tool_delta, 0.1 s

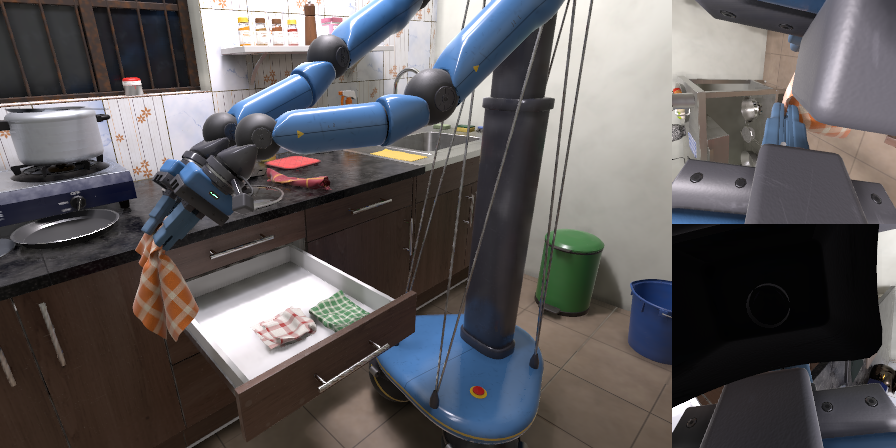R -331 259 646, -49 66 -57, -53 -75 -40, 7. L -284 249 581, -70 65 -30, 53 75 40, 3. Base. Camera 1182, -1 37 93, 100 4 0

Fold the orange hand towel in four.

R498485514500500500498 L497517514500500500502 B500500500
